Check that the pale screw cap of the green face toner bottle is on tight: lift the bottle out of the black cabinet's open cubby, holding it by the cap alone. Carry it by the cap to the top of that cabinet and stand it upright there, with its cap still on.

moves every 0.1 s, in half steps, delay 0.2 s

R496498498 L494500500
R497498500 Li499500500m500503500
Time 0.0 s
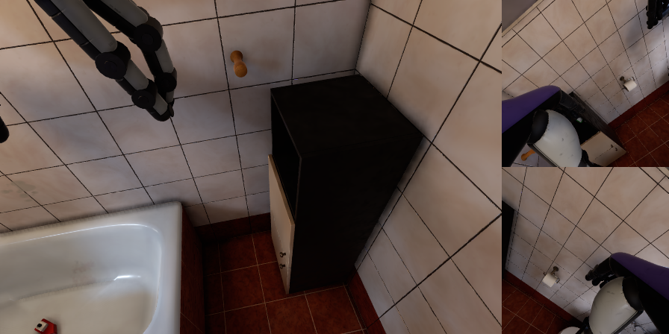C546 R518545198500600500599500516168t526482716i537682718m507683719r478684713l451681680e474501074 L446538314500600501401500484168t526519716i537317718m507317719r478316713l451319680e308518351

R497498500 Li496500500m500534497r500518502l500504502
Li493500499m501575473r501572489l503539511
Li492500499m503593433r503602448l510593492
Li494500499m503565427r504584407l513604443
Li497500500m503526450r503537421l509564421
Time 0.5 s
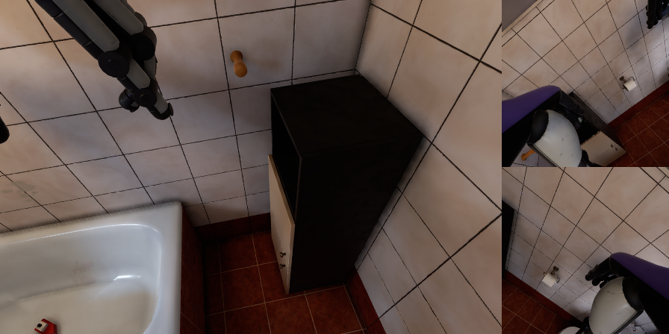C546 R518545198500600500599500516168t526482716i537682718m507683719r478684713l451681680e474502074 L446538314500600500401500484144t526519716i531318718m508379702r478370709l453347690e308518351

Lm501506481r501506460l502516440
Lm500502489l500499478
Lt500499500m500500492r501500497l501498491
L498508510496498495500t500491502i500509502
L505522524492492491500t500487501i500511502
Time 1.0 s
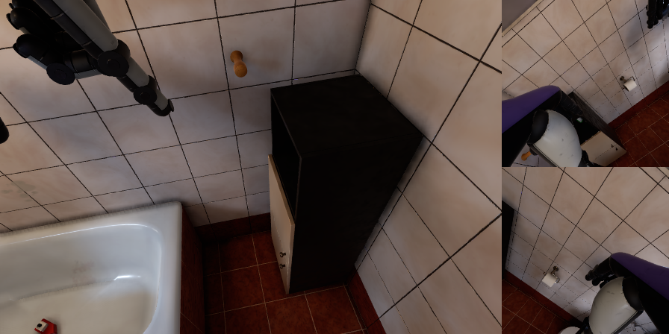C546 R518545198500600500599500516168t526482716i537682718m507683719r478684713l451681680e474502074 L446538314500600501401500484121t526518716i527318717m510424632r482430617l463433608e308518351

L508534533489490491500t500485501i500511501
L505536533491490492500t499489500i499512500
L505532524492492494500t499489500i499511500
Re505516509 L504530520493492495500t500488500i500511500e508532501
L505534524496492498500t500488500i500511500e479502500
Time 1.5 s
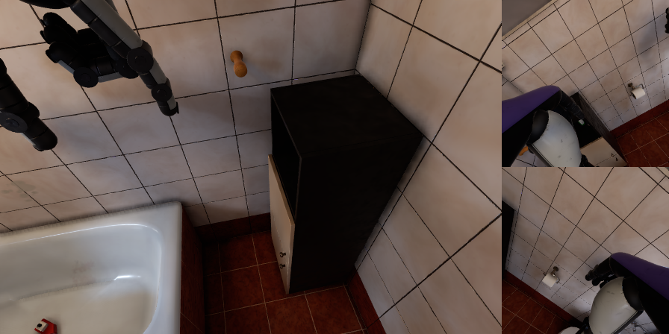C546 R518545198500600500599500516168t526482716i537682718m507683719r478684713l451681680e474502073 L450545320512599491404510474092t526499718i526338720m511423630r483430616l463432605e324556356

L509536529496490495500t500489500i500511500e480508499
L516538534493486492500t500490500i500511500e490532495
L520546538491484489500t500490500i500511500e498556489
L521552543488484486500t500491500i500512500e506576479
L521554545487482485500t500491500i500512500e505586472
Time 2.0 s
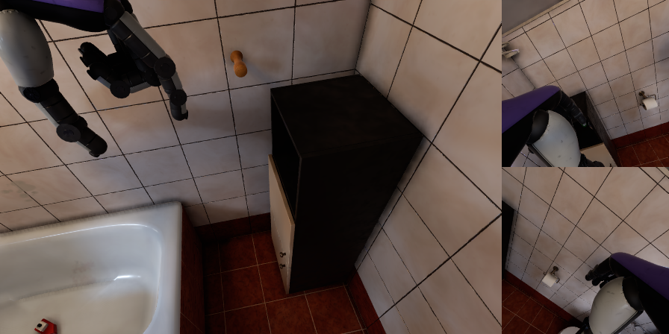C546 R518545198500600500599500516168t526481716i537682718m507683719r478684713l451681680e474502074 L456555329524596484409516461065t526481718i526356720m511423630r483430616l463432605e327580352

L525558550486478483500t500491500i500512500
L528564553484478482500t500491500i500505500
L526566554484476482500t500491500i500506500
L526566554484476479500t500498499i500506499m500500499r500499499l500500499
L526564554484476479500t501500500i500503500m500500501r500499500
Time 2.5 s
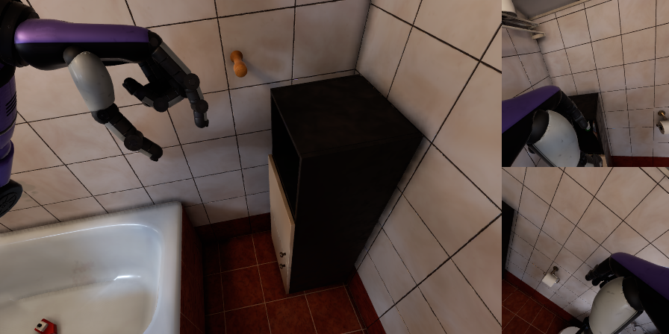C546 R518545198500600500599500516168t526481716i537682718m507683719r478684713l451681680e474502073 L464571343544586475422523442044t526466718i526370720m511424630r483430616l463432605e327611339

L528568553483474480500t500497499i500504499m500501500
L528568553483474480500t501487499i501511499m500500496r499499496l501499496
L528568553483474478500t500496500i500502500m500499500r499500500l501500500
L526568554483474478500t500502501i499497501m500499502l500500501
L528568553483474478500
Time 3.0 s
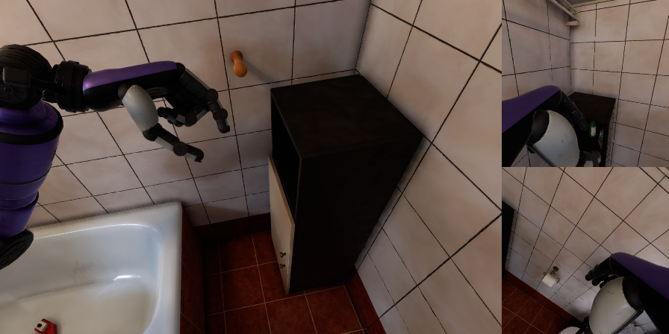C546 R518545198500600500599500516168t526481716i537682718m507683719r478684713l451681680e474502074 L474587358565571472441524423029t527457717i527380719m511424627r482429613l463431602e328635321

L529568552483472478500m500500501r500500501
L532568549483472478500
L534568548483472478500
L537568548483472478500
L538566546483472478500
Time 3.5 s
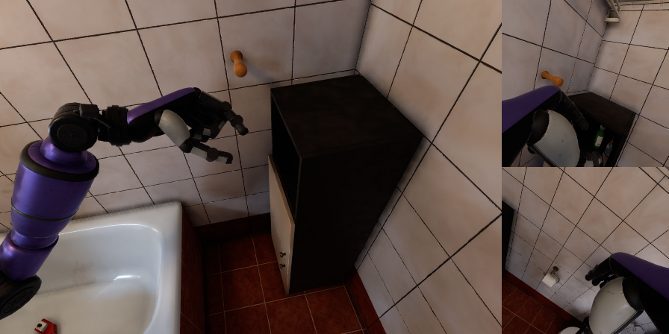C546 R518545198500600500599500516168t526481716i537682718m507683719r478684713l451681680e474502073 L484604372583551477463519409038t527463718i526374720m511424630r482430615l462432604e334652299

L541566544482472479500
L547564541482472479500
L553562539483472480500
L563560538488478486500l501500500
L574556539493484492500
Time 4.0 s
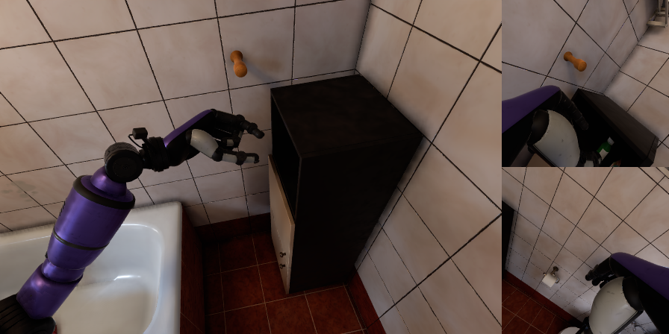C546 R518545198500600500599500516168t526481716i537682718m507683719r478684713l451681680e474502073 L496618384594532487483509402038t527463718i526374720m511424630r482430615l462432604e347660283

L584548535496488495500
L592542526495488497500
L595528515496486498500
L597518505496486498500
L591512500496488498500
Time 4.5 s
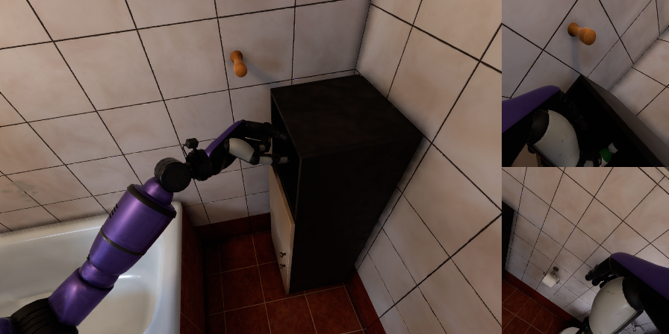C546 R518545198500600500599500516168t526481716i537682718m507683719r478684713l451681680e474502073 L522632394597523493492503400038t527463718i526374720m511424630r482429615l463432604e371656278

L579510500496488498500
L559506501
L541504501498492501500
L518500503
hold
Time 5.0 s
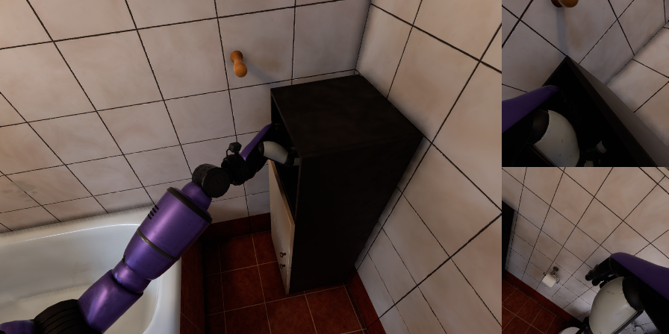C546 R518545198500600500599500516168t526481716i537682718m507683719r478684713l451681680e474502073 L542634395598520497496500400038t527463718i526374720m511424630r482429615l463432604e389648275

L497498500500496500500
hold
hold
L496498501
hold
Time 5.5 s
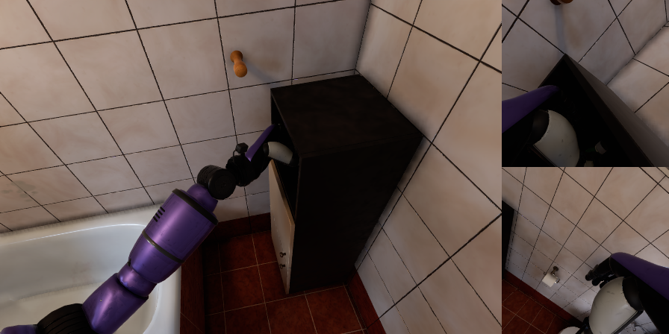C546 R518545198500600500599500516168t526481716i537682718m507683719r478684713l451681680e474502074 L543635395598521499499500400038t527463718i526374720m511424630r482429615l463432604e391648272

hold
L494496500
hold
hold
L497498500
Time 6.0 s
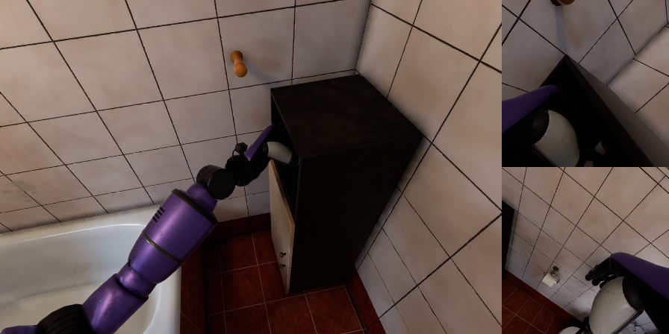C546 R518545198500600500599500516168t526481716i537682718m507683719r478684713l451681680e474502074 L543635395598521499499500400038t527463718i526374720m511424630r482429615l463432604e391648272

hold
L501498502500502500500
L517500504500510500500
L529504509500518500500
L535508512500522500500e492456597
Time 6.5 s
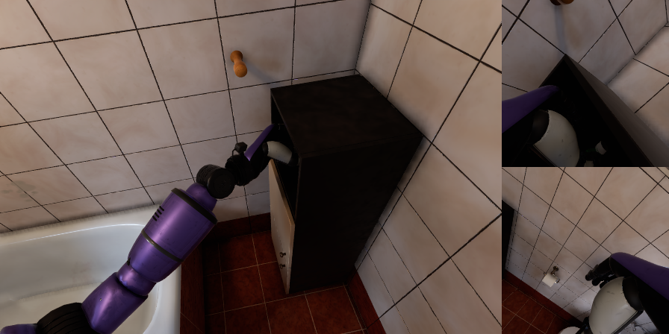C546 R518545197500600500599500516168t526481716i537682718m507683719r478684713l451681680e474502074 L545635395598520496496500400038t527463718i526374720m511424630r482430615l463432604e390647276

L536510514498524501500e510442590
L539506511498522501500e524432580
L539504508500518500500t500496500i500502500e537428566
L534506505500510503500t500495499i500503499e544438541
L530506501t500490499i500508499m500500497r500500497l501500498
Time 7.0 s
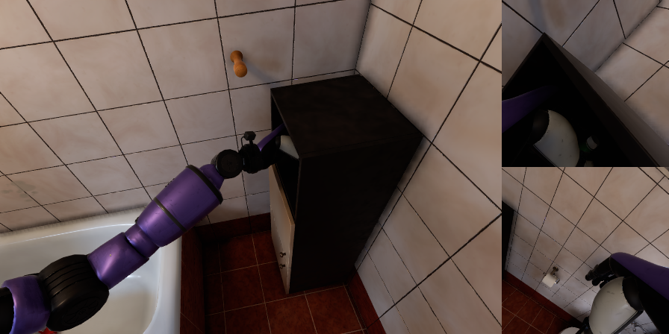C546 R518545198500600500599500516168t526481716i537682718m507683719r478684713l451681680e474502073 L557637396595519474474500404038t527462718i526374720m511424630r482430615l463432604e389634299

L523502496t500493500i500506500m500500501r500500501l501500500
L519500494m500500501r500500501
L510498496i500504500l500500501
Lt500498499
Lt500491498i500509498m500500496r500500496l500499497
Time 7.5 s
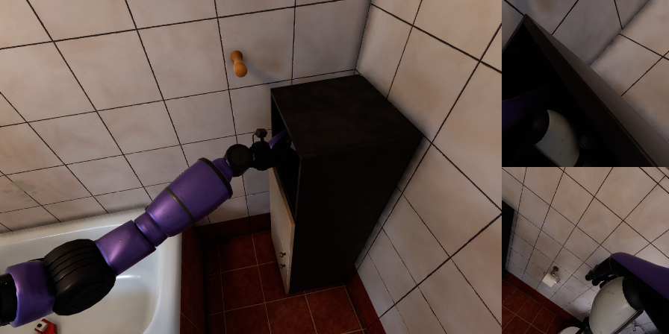C546 R518545198500600500599500516168t526481716i537682718m507683719r478684713l451681680e474502074 L564638396594520473472500404025t527453718i527381720m511424630r482430616l463432604e394629301

Lt500498500i500502500m499500500r500500499l501500500
Lt500496500i500505499m500500498r500500497l501500498
Lt499501501i499501501m500500503r500500502l501501502
Lt500498501i499503501r500500502
Lt500498501i500502501m499499502
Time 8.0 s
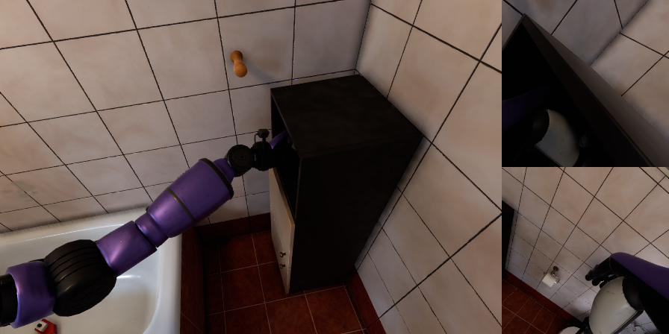C546 R518545198500600500599500516168t526481716i537682718m507683719r478684713l451681680e474502074 L564639396594521474473500404016t527448717i527387719m511424628r483430613l463432603e394629300

Lt500496500i501506500m499499501
Lt500495500i501507500
Lt500495500i501506500
Lt500498499i500503499
Lt500492497i501509497m500500496r500499497l500499497
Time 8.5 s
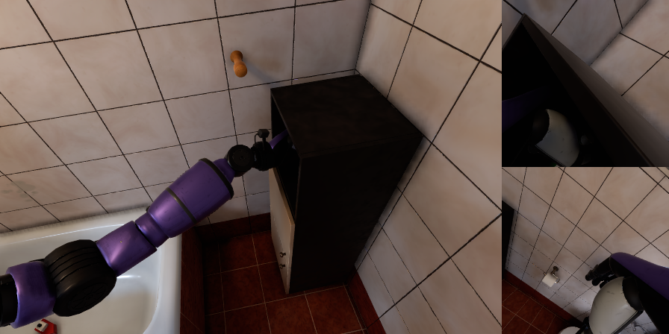C546 R518545198500600500599500516168t526481716i537682718m507683719r478684713l451681680e474502074 L564639396594521474473500404011t527445718i528392720m510424630r483430616l463432604e394629300

Lt501486496i502515495m500501494r500500495l501499495
Lt501483495i501516495m501501494r500500495
Lm501500494r500500495l501499496
L497492497i502515495m500500494r500499495l501499496
L497486497t502484496m500500495r500499495l501499496
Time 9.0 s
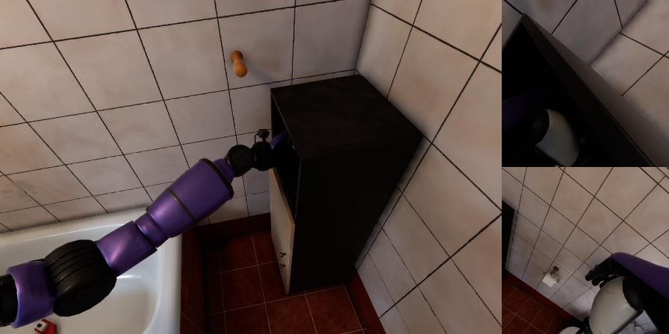C546 R518545198500600500599500516168t526481716i537682718m507683719r478684713l451681680e474502074 L564639396594521474473500404009t526444717i527394719m511424623r483430610l463431599e394629300

L496478498m500500495r500499495l501499496
L495472497m500500495r499499495l500499496
L495478497m500500495r499499495l500499496
Lm500499495r499499496l500499496
hold
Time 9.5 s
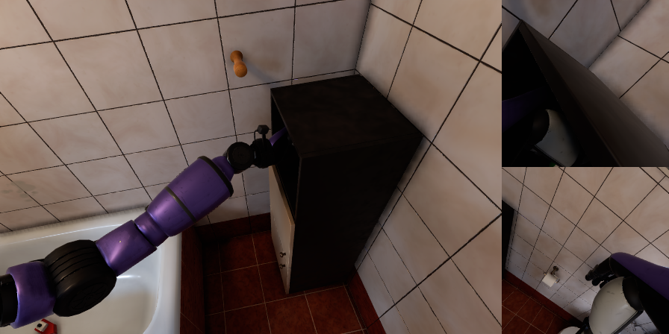C546 R518545198500600500599500516168t526481716i537682718m507683719r478684713l451681680e474502074 L564635396594521474473499404009t526444717i528394719m512423615r483429602l462429592e394629300

Lm500498497r500498498l500498498
hold
Lm500499498r500497498
L497494497
L499492496
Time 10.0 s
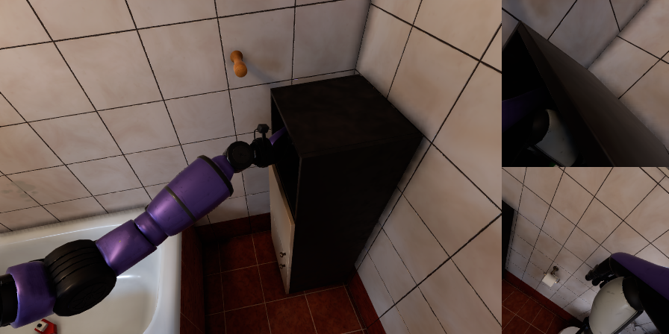C546 R518545198500600500599500516168t526481716i537682718m507683719r478684713l451681680e474502074 L564635396594521474473500404010t526444717i528394719m512421610r483426598l461426589e394629301

hold
hold
hold
L493496495
L479496492
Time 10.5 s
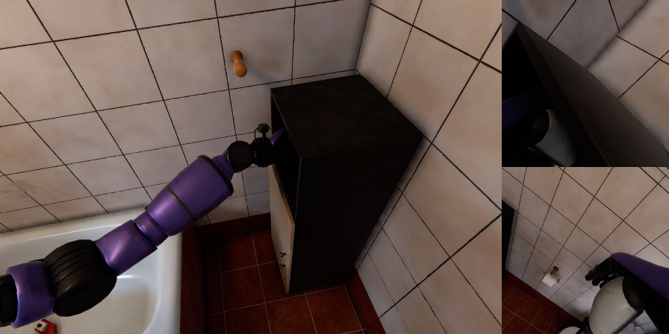C546 R518545198500600500599500516168t526481716i537682718m507683719r478684713l451681680e474502074 L564634396594521474473500404010t526444717i528394719m512421609r483425598l461426589e395629300

L460494487
L435494480
L415492473
L404492470
L403490465
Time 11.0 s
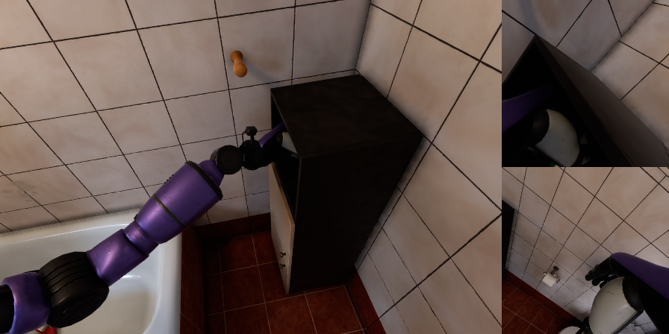C546 R518545198500600499599500516168t526481716i537682718m507683719r478684713l451681680e474502074 L550634393595522476476499403010t526444717i528394719m512421609r483425598l461426589e384641295

L402492464
L403494465
L402494467t504483496i502515496
L402488467
L406474468
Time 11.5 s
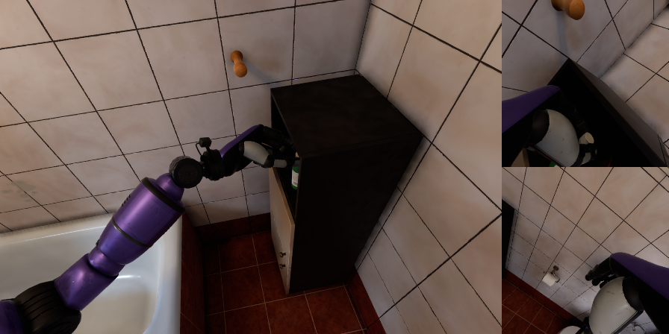C546 R518545198500600499599501516168t526481716i537682718m507683719r478684713l451681680e474502074 L522633385595522478477499403010t526444717i528394719m512421609r483425598l461426589e361655286

L414454469
L435428472
L458408476
L480394483
L492390488t501485495
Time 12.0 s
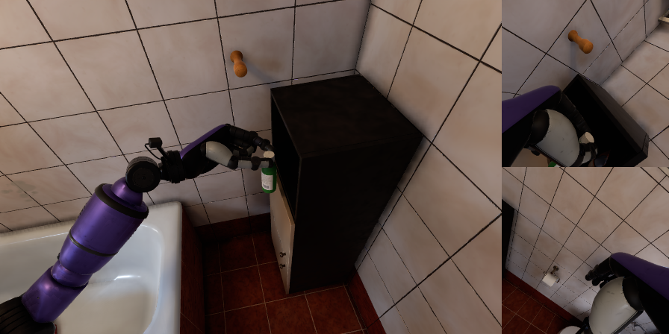C546 R518545198500600500599500516168t526481716i537682718m507683719r478684713l451681680e474502074 L502619378595521477476499403010t527443717i527393720m512421609r483425598l461426589e347660282

L498388489
L501386489
L501386489
L499386490
L501388492
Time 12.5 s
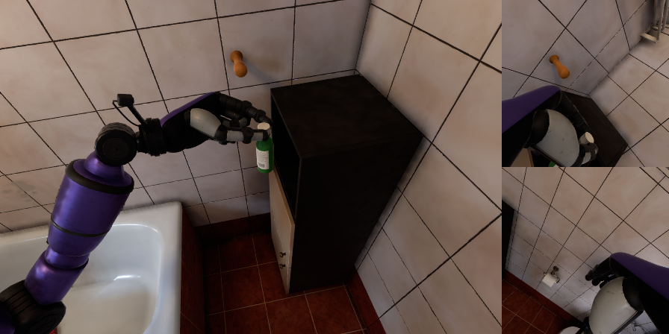C546 R518545198500600500599500516168t526481716i537682718m507683719r478684713l451681680e474502074 L501593375595521475475499403010t526443717i527393720m512421609r483425598l461426589e353655290

L506390492
L526396496
L548410500
L573438505
L591466510
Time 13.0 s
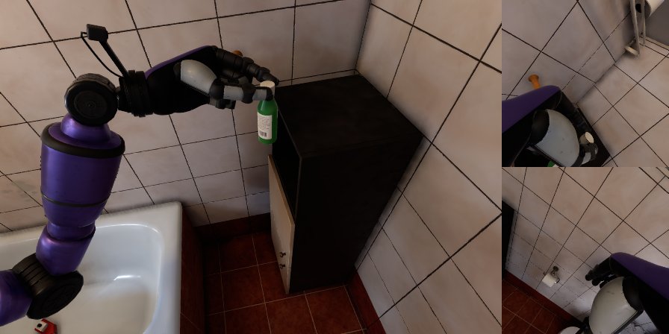C546 R518545198500600500599500516168t526481716i537682718m507683719r478684713l451681680e474502073 L507562373594521473473499404010t526443717i527393720m512421609r483425598l461426589e369640305

L601484515
L600496517
L590506514
L577514512
L555528508
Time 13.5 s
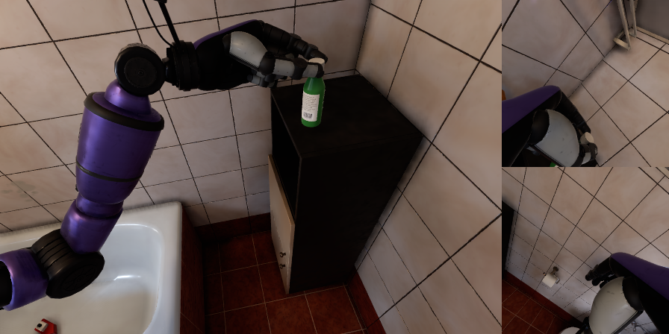C546 R518545198500600500599500516168t526481716i537682718m507683719r478684713l451681680e474502073 L532558377593522471470499405010t526443717i527393720m512421609r483425598l461426589e383629309

L532540504
L513538502
L500530500
L496518498
L497510500
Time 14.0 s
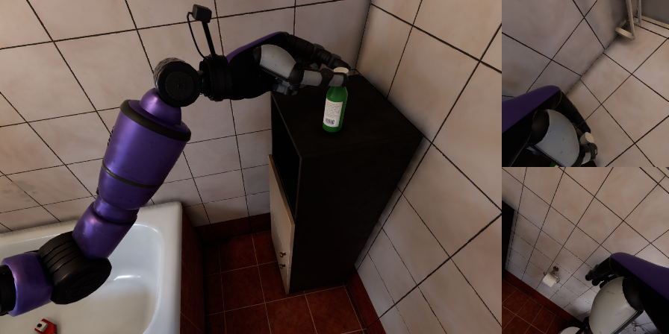C546 R518545198500600500599500516168t526481716i537682718m507683719r478684713l451681680e474502074 L543567379594521473472500404010t526443717i527393720m512421609r483425598l461426589e389629305

hold
L497500500
hold
hold
hold
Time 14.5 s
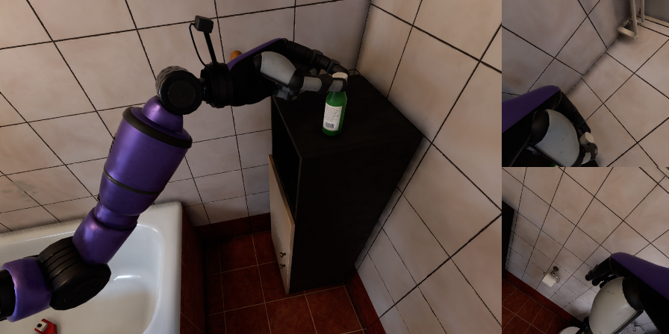C546 R518545198500600500599500516168t526481716i537682718m507683719r478684713l451681680e474502074 L543568379594520474473500404010t526443717i527393720m512421609r483425598l461426589e389630304

hold
L497500500t501492499i501508498
Lt499500500i500501500l500500501
Lt500501500i500499500l500500501
Lt500502500i500497500l501500500
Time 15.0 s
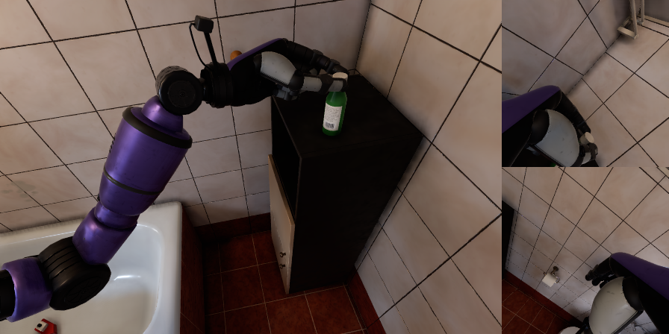C546 R518545198500600500599500516168t526481716i537682718m507683719r478684713l451681680e474502074 L543569379594521474473500404011t526444717i527392720m512421609r483425598l461426589e389630304

Lt500503499i499496499l501500500
Lt500508500i499491500m500501503r500501503l501501502
Lt500511500i499489500m500506508r500506506l502505505
Lm499501509r500503510l501502505
Lm499501507r500501506l501502509
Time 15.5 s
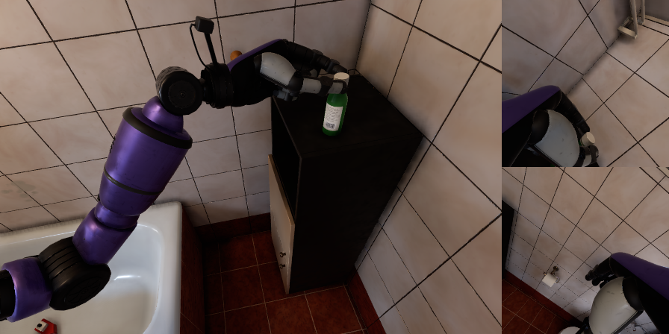C546 R518545198500600500599500516168t526481716i537682718m507683719r478684713l451681680e474502074 L543569379594521474473500404023t526452717i527382720m512423613r483427601l462428592e389630304

Lm500500505r500501504l501501507
L492496499t500508501i500494500m500498507r500500504l500500505
L481494503t500512501i500490500m500498507r500500504l500500503
L465492509t500510500m499498506r500500504l500500503
L452488512r500500504
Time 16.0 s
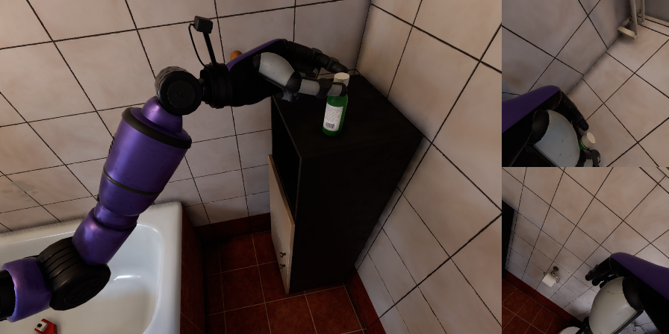C546 R518545198500600500599500516168t526481716i537682718m507683719r478684713l451681680e474502074 L542569379594521474473500404040t526463718i526372720m511423625r483429610l462430601e388631304

L440482510m500501503r500500504l501501502
L430476508
L430472505m500501502
L438472502
L452476497
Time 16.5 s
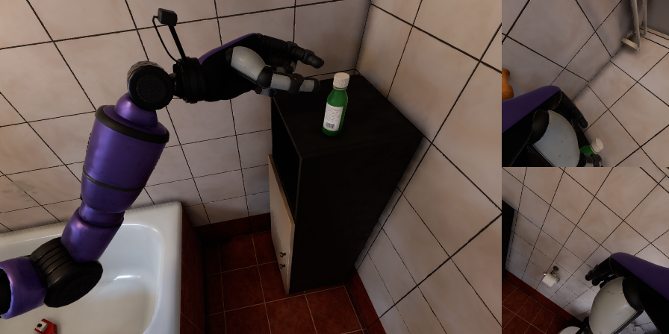C546 R518545198500600500599500516168t526481716i537682718m507683719r478684713l451681680e474502074 L526564381595520475475499403046t526468717i527368720m511424630r483430615l463432604e380634307

L466482498
L480488499
hold
L496496498
hold
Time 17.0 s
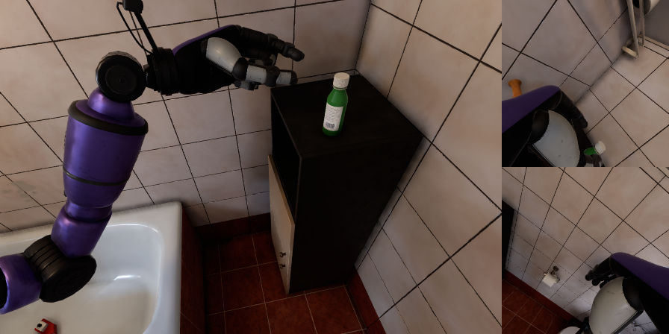C546 R518545198500600500599500516168t526481716i537682718m507683719r478684713l451681680e474502074 L518560381594521474474499403046t526468717i527368720m511424630r483430615l463432604e376634309

hold
hold
hold
L498500501
hold
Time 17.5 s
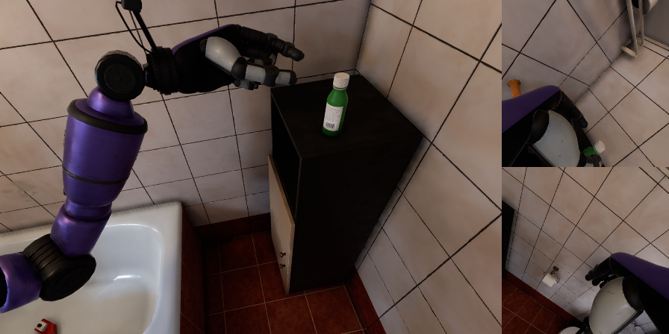C546 R518545198500600500599500516168t526481716i537682718m507683719r478684713l451681680e474502074 L518560381594521474473500404046t526468717i527368720m511424630r483430615l463432604e375634309

hold
L496498501
hold
hold
hold
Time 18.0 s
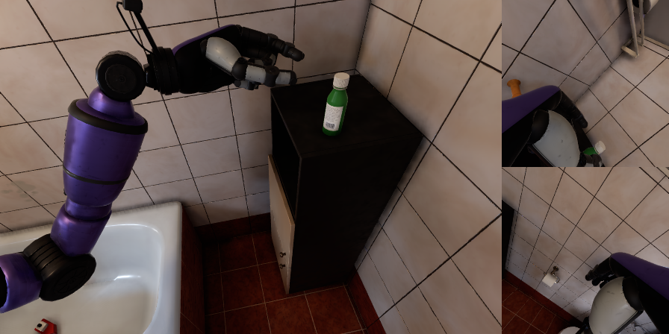C546 R518545198500600500599500516168t526481716i537682718m507683719r478684713l451681680e474502074 L518560381594521474473500404046t526468717i527368720m511424630r483430615l463432604e375634309

hold
hold
hold
hold
hold
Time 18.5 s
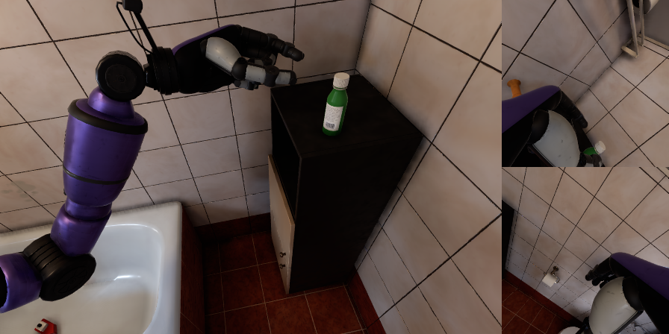C546 R518545198500600500599500516168t526481716i537682718m507683719r478684713l451681680e474502074 L518560381594521474473500404046t526468717i527368720m511424630r483430615l463432604e375634309

hold
hold
hold
hold
hold
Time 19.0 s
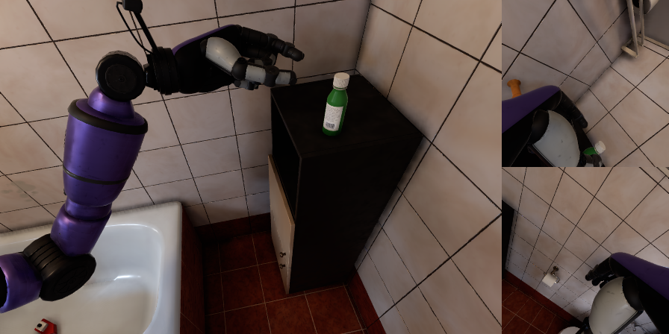C546 R518545198500600500599500516168t526481716i537682718m507683719r478684713l451681680e474502074 L518560381594521474473500404046t526468717i527368720m511424630r483430615l463432604e375634309

hold
hold
hold
hold
hold
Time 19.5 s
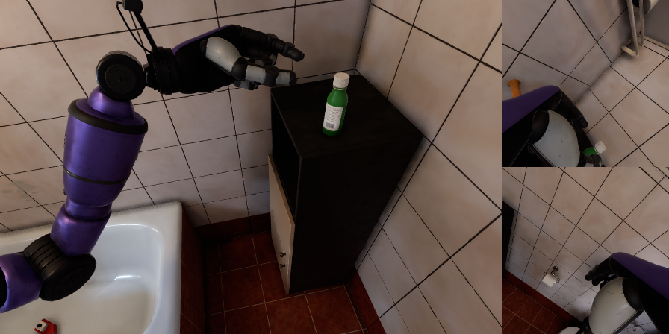C546 R518545198500600500599500516168t526481716i537682718m507683719r478684713l451681680e474502074 L518560381594521474473500404046t526468717i527368720m511424630r483430615l463432604e375634309

done
